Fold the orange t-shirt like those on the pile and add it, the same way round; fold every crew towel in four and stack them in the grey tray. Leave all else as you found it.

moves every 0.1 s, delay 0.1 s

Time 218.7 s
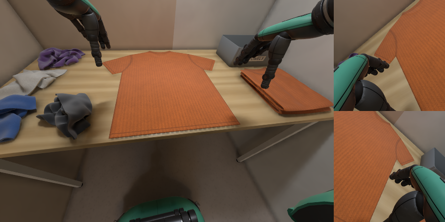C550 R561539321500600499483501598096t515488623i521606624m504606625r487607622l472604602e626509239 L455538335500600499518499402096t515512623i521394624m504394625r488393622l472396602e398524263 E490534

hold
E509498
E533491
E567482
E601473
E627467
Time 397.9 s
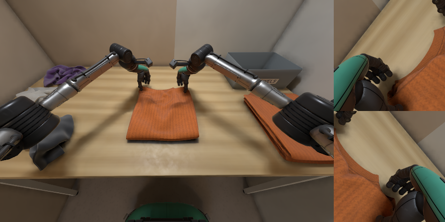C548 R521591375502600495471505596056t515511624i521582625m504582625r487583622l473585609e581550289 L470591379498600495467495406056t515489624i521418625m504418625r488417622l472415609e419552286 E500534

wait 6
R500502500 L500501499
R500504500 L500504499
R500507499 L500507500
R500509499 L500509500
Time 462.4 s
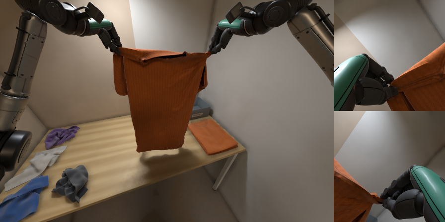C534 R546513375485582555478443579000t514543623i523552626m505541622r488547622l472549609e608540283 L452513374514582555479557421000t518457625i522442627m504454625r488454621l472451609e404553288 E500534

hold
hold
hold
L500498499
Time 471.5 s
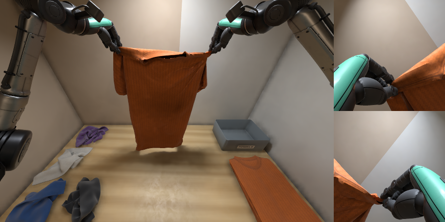C535 R546513375485582555478443579000t514543623i523552626m505541622r488547622l472549609e607541283 L453513374514582555479557421000t517457625i522443627m504454625r488453621l472451609e404553288 E500534

hold
hold
hold
hold
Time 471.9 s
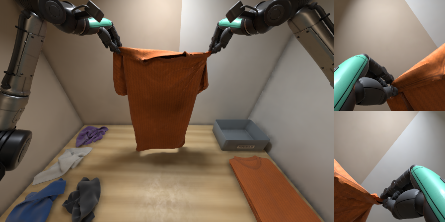C534 R546513375485582555478443579000t514543623i523552626m505541622r488547622l472549609e607541283 L453513374514582556479557421000t517457625i522443627m504454625r488453621l472451609e404553288 E500534

hold
hold
hold
hold
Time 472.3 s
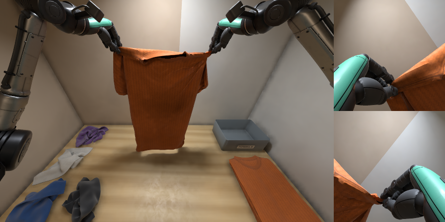C534 R546513375485582555478443579000t514543623i523552626m505541622r488547622l472549609e607541283 L453513374514582555479557421000t517457625i522443627m504454625r488453621l472451609e404553288 E500534

hold
hold
hold
hold
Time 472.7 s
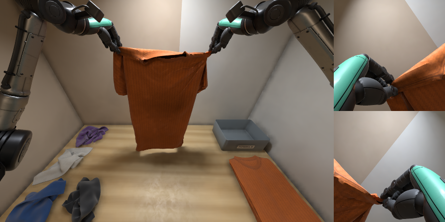C535 R546513375485582555478443579000t514543623i523552626m505541622r488547622l472549609e607541283 L453513374514582555479557421000t517457625i522443627m504454625r488453621l472451609e404553288 E500534

hold
hold
hold
hold
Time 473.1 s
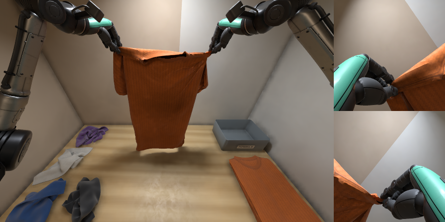C534 R546513375485582555478443579000t514543623i523552626m505541622r488547622l472549609e607541283 L453513374514582555479557421000t517457625i522443627m504454625r488453621l472451609e404553288 E500534

hold
hold
hold
hold
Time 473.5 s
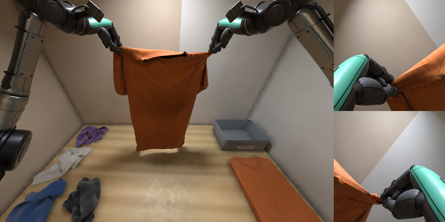C535 R546513375485582555478443579000t514543623i523552626m505541622r488547622l472549609e607541283 L453513374514582555479557421000t517457625i522443627m504454625r488453621l472451609e404553288 E500534

hold
hold
hold
hold
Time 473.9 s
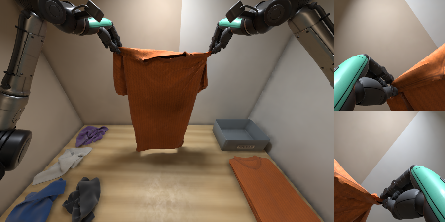C535 R546513375485582555478443579000t514543623i523552626m505541622r488547622l472549609e607541283 L453513374514582555479557421000t517457625i522443627m504454625r488453621l472451609e404553288 E500534

hold
hold
hold
hold
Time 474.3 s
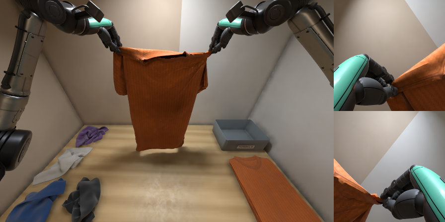C535 R546513375485582555478443579000t514543623i523552626m505541622r488547622l472549609e607541283 L453513374514582555479557421000t517457625i522443627m504454625r488453621l472451609e404553288 E500534

hold
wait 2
R500499501 L500499501
R500499502 L500499502
R500500505 L500499505
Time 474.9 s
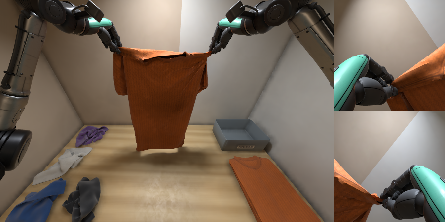C535 R546513375485582555478443579000t514543623i523552626m505541622r488547622l472549609e607541283 L453513374514582555479557421000t517457625i522443627m504454625r488453621l472451609e404553288 E500534

R500500507501500500500 L499500507501500500500
R499499510 L499500510
R499499513502501500500 L499500513502499500500
R499499516 L499499516
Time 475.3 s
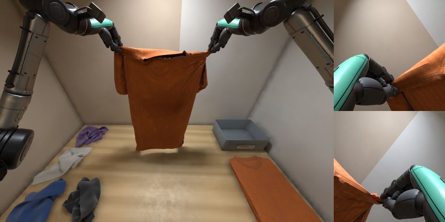C534 R546513377485582556478442579000t514543623i523552626m505541622r488547622l472549609e606541285 L452513376514582556479558421000t517457625i522443627m504454625r488453621l472451609e405552289 E500534

R499499518502501501500 L498499518502499499500
R499498520502501501500 L498498520502499499500
R499499522503501500500 L498499522503499500500
R499498524503501500500 L498499524503499500500
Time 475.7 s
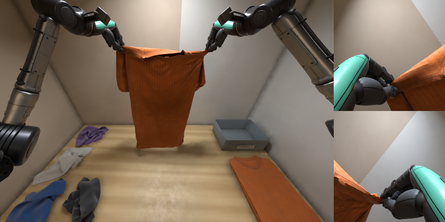C534 R546513385485580558480440578000t514543623i523552626m505541622r488547622l472549609e602541288 L452513384514580558481560422000t517457625i522443627m504454625r488453621l472451609e408551291 E500534

R498499526503501501500 L498499526503499499500
R499499528503502501500 L498498528503498499500
R498500530504502501500 L498499529504498499500
R498499531505502501500 L498499530504498499500
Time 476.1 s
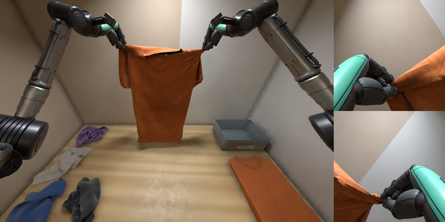C534 R545512396485578561481438576000t514543623i523552626m505541622r488547622l472549609e596540292 L451512395514578561482563424000t517457625i522443627m504454625r488453621l472451609e413549294 E500534

R498499531505501501500 L497499531504498500500
R498498531505502501500 L497499531505498500500
R499499531505502501500 L498499531505498499500
R498499530505502501500 L498499530505498499500
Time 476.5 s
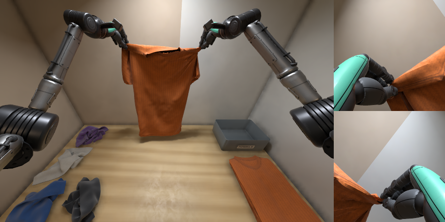C535 R544512409486574565483433573000t514543623i523552626m505541622r488547622l472549609e587538297 L450512408513575565485567427000t517457625i522443627m504454625r488453621l472451609e419545297 E500534

R498499529505502501500 L498499529505498499500
R499499526505503501500 L498499526506498499500
R499499523506503501500 L498500522506498499500
R499500519506502501500 L499500518506497499500
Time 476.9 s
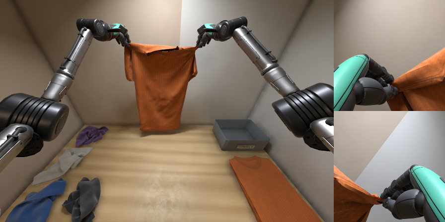C535 R543512420486571569486429569000t514543623i523552626m505541622r488547622l472549609e577535300 L449512419513571569487571430000t517457625i522443627m504454625r488453621l472451609e426540300 E500534

R499500516506502501500 L499499515506497499500
R500499512505502501500 L500499511505498499500
R500500508505502501500 L499500508505498499500
R500502504504502501500 L500502504504498499500
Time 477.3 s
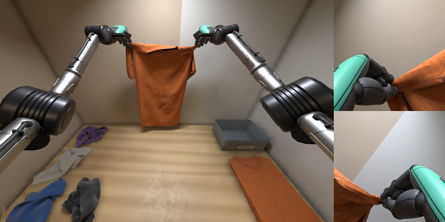C535 R543512429487565575489424564000t514543623i523552626m505541622r488547622l472549609e570532302 L449512428511565575490576436000t517457625i522443627m504454625r488453621l472451609e431536301 E500534

R500507501 L499507502
R500515500502501500500 L499514500
R501523500 L499523500501500500500
R501528500e511517498 L500529500
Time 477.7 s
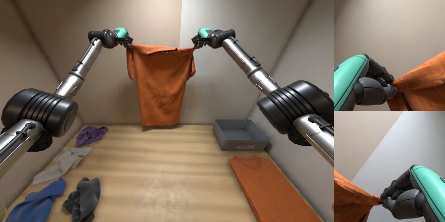C535 R542515430488562578491421561000t514543623i523552626m505541622r488547622l472549609e570535302 L448515429510562578492579439000t517457625i522443627m504454625r488453621l472451609e431539301 E500534

R500528500e509516498 L500529500
R501526496499500500500 L500525496499500500500
R500522491498500500500 L499522491
R501519484498500500500 L500519484498500501500
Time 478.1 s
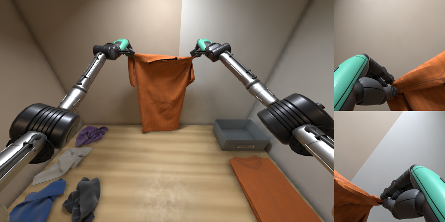C535 R542526430488562578491421561000t514543623i523552626m505541622r488547622l472549609e574543301 L449526429510562578492579439000t517457625i522443627m504454625r488453621l472451609e429548300 E500534

R501518478498500500500 L500518478498500501500
R502518476497499499500 L500517476497500500500
R501518476497499499500 L500519477496500500500e483522487
R501519477496499499500 L501519478496501501500
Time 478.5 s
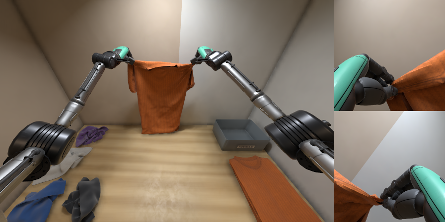C535 R543534422489564576490423563000t514543623i523552626m505541622r488547622l472549609e582552297 L449534421510564576492577437000t517457625i522443627m504454625r488453621l472451609e423560296 E500534

R501520478495499499500 L500520478495502501500
R501520478494498499500 L500520477495502501500
R501520477494498499500 L500520477495501501500
R501520476495498499500 L501520476495501500500
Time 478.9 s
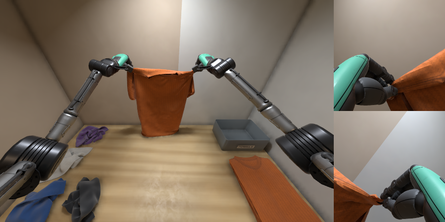C535 R543541414489568573489427567000t514543623i523552626m505541622r488547622l472549609e590558292 L449542413510568573490573433000t517457625i522443627m504454625r488453621l472451609e417567290 E500534

R501520475495499499500 L501520475494502500500
R501521475495499499500 L501521475494502501500
R501521475494499499500 L500521475495501501500
R501521475494498499500 L500521475495501501500
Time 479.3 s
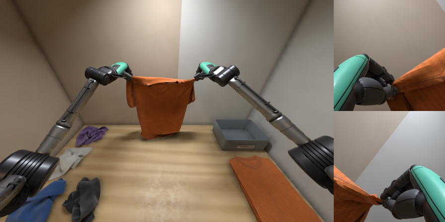C535 R543551403488573567486432572000t514543623i523552626m505541622r488547622l472549609e596563287 L450551402511574567488568427000t517457625i522443627m504454625r488453621l472451609e412573284 E500534

R501521475495498499500e517503484 L500521475494502501500
R501522474495498500500 L501521475494502501500
R502522474495499499500 L501522475495501501500
R501522475494499499500 L501523475495501501500
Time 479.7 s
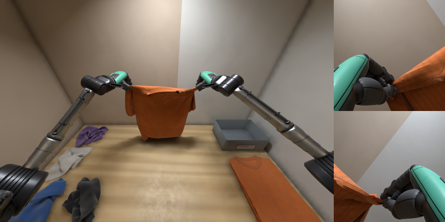C535 R544561393488578561484437576000t514544623i523552626m505541622r488547622l472549609e603566280 L450561392511578561485562423000t517457625i522443627m504454625r488453621l472451609e407578277 E500534

R501522475494498499500 L500522475494502501500
R501523475494498499500 L500522475493502501500
R501523475493498498500 L500523476493502501500
R501523475493498498500 L501523476493502502500
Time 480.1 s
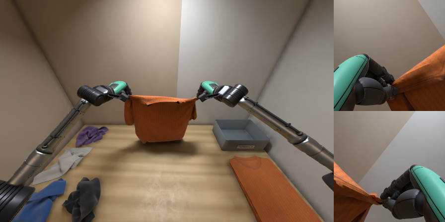C534 R544570382488583555482444581000t514544623i523552626m505541622r488547622l472549609e608567273 L450570381511583555483556419000t517457625i522443627m504454625r488453621l472451609e402582269 E500534

R501523476493498498500 L501523475493502502500
R501524476493498498500 L501523475493502502500
R501524475493498498500 L500524475494502501500
R501523476494498498500 L500523476494502501500
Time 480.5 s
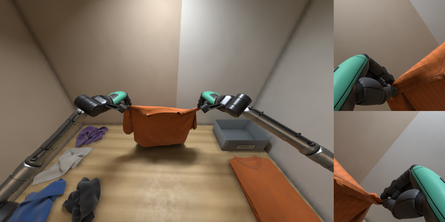C534 R545580372489588547478452585000t514544623i523552626m505541622r488547622l472549609e613567267 L451580370510588547480548415000t517457625i522443627m504454625r488453621l472451609e398583262 E500534

R500522477494498499500 L501522477494502501500
R500521478494498499500 L501521479494502502500
R501520479494498499500 L501520480494502502500
R501519481495498498500 L501519481495501501500
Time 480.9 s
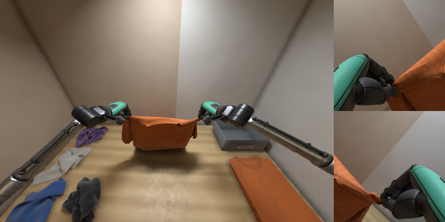C534 R545589363489591540475459588000t514544623i523553626m505541622r488547622l472549609e616567262 L451589362510591540477542412000t517457625i522443627m504454625r488453621l472451609e394584255 E500534

R501518482495498498500 L500517482495501501500e492496489
R500516484496499499500 L500516483495501501500
R500515485496499499500e505496493 L500515485496502501500
R501514486496499499500e505494494 L501514486496501501500
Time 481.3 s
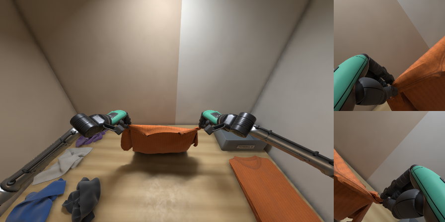C534 R545597354490594533472466590000t514544623i523553626m505541622r488547622l472549609e619566257 L451597353509594533474534410000t517457625i522443627m504454625r488453621l472451609e391583250 E500534

R501512487497499499500 L500512488497501501500
R501511489497499499500 L500511489497501501500
R500510490 L500510490497501501500
R500508492498499499500 L501509491
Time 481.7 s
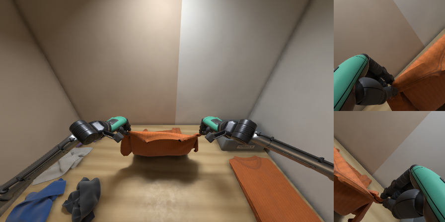C534 R546603349491596528471471591000t514544623i523553626m505541622r488547622l472549609e620565255 L451603348508595529473530409000t517457625i522443627m504454625r488453621l472451609e389582246 E500534

R500507493 L500507493498501500500
R500504496498500500500 L500504496
R500501498499500500500
hold
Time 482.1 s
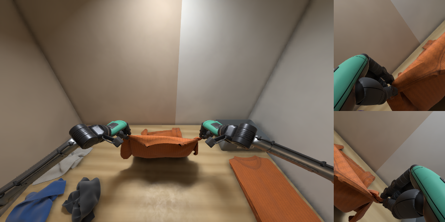C534 R546606346492596526470473591000t514544623i523553626m505541622r488547622l472549609e621564254 L452606345509596526471527408000t517457625i522443627m504454625r488453621l472451609e389582244 E500534

hold
hold
hold
R500502498 L500501498
